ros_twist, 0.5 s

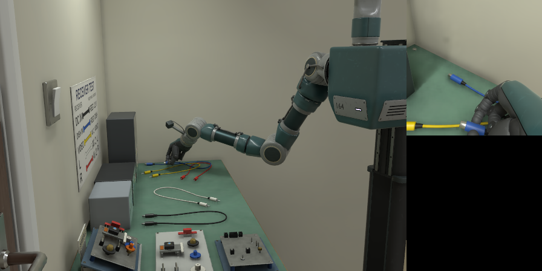R 453 -658 22, 42 -3 -91, -6 -100 0, 1, tips 18 34 106, 19 56 108, 6 45 63, -10 43 56, -22 42 51. Base. Camera 874 922 495, -34 -92 -21, -94 35 -1

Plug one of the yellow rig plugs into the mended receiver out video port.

twist: {linear: {x: -0.021, y: 0.014, z: -0.038}, angular: {x: 0.01, y: 0.00, z: 0.05}}
gripper: {position: 0.000}
thumb: {thumb_x: -0.002, thumb_y: -0.007, thumb_z: 0.005}
index: {index_x: -0.002, index_y: 0.007, index_z: 0.004}
middle: {middle_x: 0.000, middle_y: 0.000, middle_z: 0.000}
ring: {ring_x: 0.000, ring_y: 0.000, ring_z: 0.000}
little: {little_x: 0.000, little_y: 0.000, little_z: 0.000}
cmd_vel: {linear: {x: 0.000, y: 0.000}, angular: {z: 0.000}}
